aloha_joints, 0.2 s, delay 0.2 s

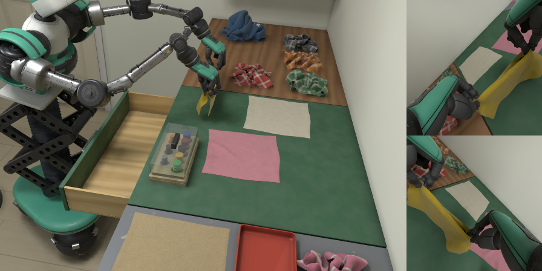R joints 83 6 -31 64 28 -88 15, 713 -68 967, 0 0 -100, 98 21 0, 0, tips 11 45 124, 26 48 125, 6 62 125, -10 43 56, -22 42 51. L joints 110 30 -88 68 76 -64 30, 713 123 967, 1 0 -100, -98 20 -1, 0, tips 15 -42 122, 23 -54 126, 4 -50 123, -10 -43 56, -22 -42 51. Torso joints 168. Base. Camera 877 -1214 1643, -11 79 -60, 98 18 5
[1.927, 0.520, -1.532, 1.195, 1.319, -1.125, 0.531, 0.00, 0.015, -0.042, 0.122, 0.023, -0.054, 0.126, 0.004, -0.050, 0.123, -0.010, -0.043, 0.056, -0.022, -0.042, 0.051, 1.447, 0.101, -0.550, 1.112, 0.491, -1.532, 0.263, 0.00, 0.011, 0.045, 0.124, 0.026, 0.048, 0.125, 0.006, 0.062, 0.125, -0.010, 0.043, 0.056, -0.022, 0.042, 0.051, 0.168, 0.000, 0.000, 0.000]

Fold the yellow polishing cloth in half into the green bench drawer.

[1.964, 0.646, -1.582, 1.523, 1.218, -1.128, 0.764, 0.00, 0.018, -0.064, 0.112, 0.020, -0.039, 0.119, 0.005, -0.040, 0.118, -0.010, -0.043, 0.056, -0.021, -0.042, 0.051, 1.313, 0.285, -0.604, 1.500, 0.559, -1.608, 0.391, 0.00, 0.019, 0.075, 0.110, 0.018, 0.033, 0.118, 0.005, 0.050, 0.119, -0.010, 0.043, 0.056, -0.021, 0.042, 0.051, 0.168, 0.000, 0.000, 0.000]
